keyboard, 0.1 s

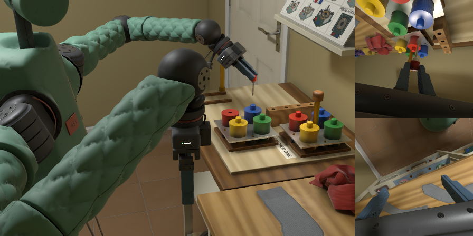R 1 479 756, 0 100 0, -1 0 100, 110. L 231 546 1496, 69 62 -38, 48 0 87, 17. Base. Camera 1603, -1 42 91, 100 4 0

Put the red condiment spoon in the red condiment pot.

L> a21 f4 s6 e2 x7
